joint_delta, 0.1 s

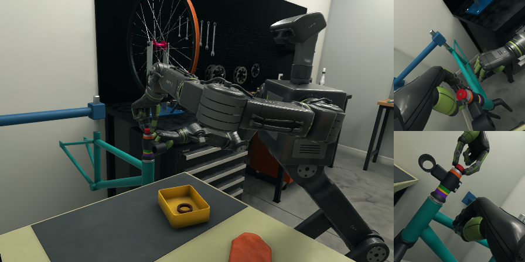R joints 14 31 -28 117 -164 29 -160, 526 -93 18, 63 36 -69, 61 33 72, 0, tips 14 41 124, 21 51 126, 4 50 125, -12 51 122, -28 53 109. L joints 100 26 -87 90 90 -61 14, 524 -5 147, 1 1 -100, -60 80 0, 18, tips 16 -30 124, 24 -63 126, 6 -64 125, -10 -43 56, -22 -42 51. Torso joints 348. Base. Camera 414 896 414, -6 -96 -28, -100 4 6

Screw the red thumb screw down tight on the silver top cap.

Rt500502499i499497499m500499500r500500500l500501500 L467478541395664456153485t500480493i498512496m500509497r500500500l500500500 B500500500
